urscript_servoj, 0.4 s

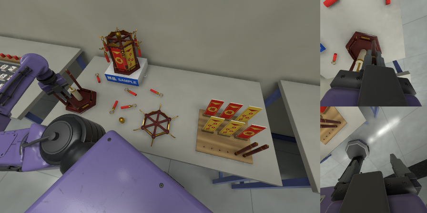R joints 135 100 75 125 -5 -162 102, 330 -419 354, 0 0 -100, 0 -100 0, 94. L joints 104 136 78 100 -66 -108 -99, 142 687 152, 0 0 -100, -99 14 0, 15. Torso joints 807. Base. Head 37 57. Camera 105 43 709, 43 33 -84, 61 -80 0
servoj([2.3517, 1.7459, 1.3083, 2.1839, -0.0953, -2.8361, 1.7771]) # right
rq_move(0) # right
servoj([1.8143, 2.3817, 1.3580, 1.7391, -1.1507, -1.8890, -1.7332]) # left
rq_move(214) # left
set_torso([0.807])
set_base([0.000, 0.000, 0.0000])
set_head([0.6505, 1.0005])

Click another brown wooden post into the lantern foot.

servoj([2.3524, 1.7476, 1.3073, 2.1845, -0.0963, -2.8359, 1.7760]) # right
servoj([1.8125, 2.3805, 1.3596, 1.7375, -1.1476, -1.8900, -1.7328]) # left
rq_move(163) # left
set_base([0.000, 0.000, 0.0003])
